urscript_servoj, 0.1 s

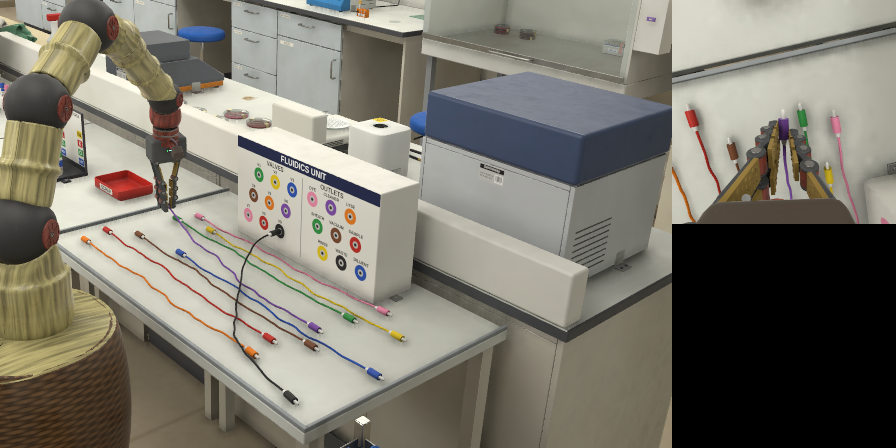R joints -35 24 27 78 3 48 -47, 566 385 67, 2 6 -100, 99 -17 1, 12. Torso joints 131. Base. Camera -498 -1369 889, 63 67 -39, 74 -67 4
servoj([-0.6054, 0.4221, 0.4667, 1.3591, 0.0490, 0.8379, -0.8264])
rq_move(232)
set_torso([0.131])
set_base([0.000, 0.000, 0.0000])

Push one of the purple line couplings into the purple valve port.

servoj([-0.5253, 0.3505, 0.4793, 1.4259, 0.0376, 0.8346, -0.6375])
rq_move(255)
set_base([0.000, 0.000, 0.0003])
